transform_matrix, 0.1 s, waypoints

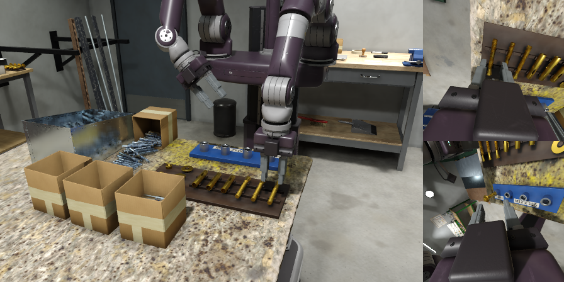R 405 -55 219, 0 67 -74, 1 -74 -67, 44. L 547 157 73, 0 0 -100, 0 -100 0, 32. Base. Camera 1328 311 509, -85 -35 -39, -37 93 -2
right matrix: 1.000 0.015 0.005 0.405 0.008 -0.742 0.670 -0.055 0.013 -0.670 -0.742 0.219; gripper: 0.044
left matrix: 1.000 0.001 -0.001 0.547 0.001 -1.000 0.001 0.157 -0.001 -0.001 -1.000 0.073; gripper: 0.032
base: 0.000 0.000 0.000

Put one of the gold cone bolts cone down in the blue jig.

right matrix: 1.000 0.021 0.004 0.406 0.013 -0.745 0.667 -0.055 0.017 -0.667 -0.745 0.219
left matrix: 1.000 0.000 -0.001 0.540 0.000 -1.000 0.000 0.160 -0.001 0.000 -1.000 0.063
base: 0.000 0.000 0.001
